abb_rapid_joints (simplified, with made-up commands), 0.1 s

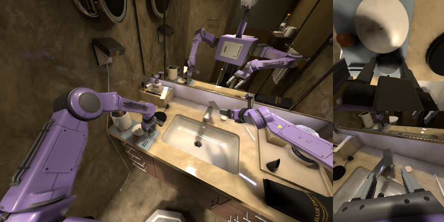R joints 91 69 86 107 46 45 28, 649 -287 1029, 80 19 -57, 23 -97 0, 65. L joints 116 9 23 78 -20 -54 102, 576 175 846, 0 0 -100, 86 -51 0, 66. Torso joints 750. Base. Head 7 43. Camera 133 10 1472, 73 9 -68, 12 -99 0
T_ROB_R: MoveAbsJ [90.9,69.4,86.2,106.8,46.0,45.3,28.1], v10, fine, tool0;
T_ROB_R: g_MoveTo 64.7;
T_ROB_L: MoveAbsJ [116.2,9.0,22.6,77.9,-20.4,-54.0,101.9], v10, fine, tool0;
T_ROB_L: g_MoveTo 65.9;
Set_torso [750.4];
Set_base [0.0,0.0,0.0];
Set_head [7.0,42.9];

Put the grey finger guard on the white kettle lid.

T_ROB_L: MoveAbsJ [116.3,9.0,22.6,78.0,-20.5,-53.9,101.9], v10, fine, tool0;
Set_head [6.9,42.9];
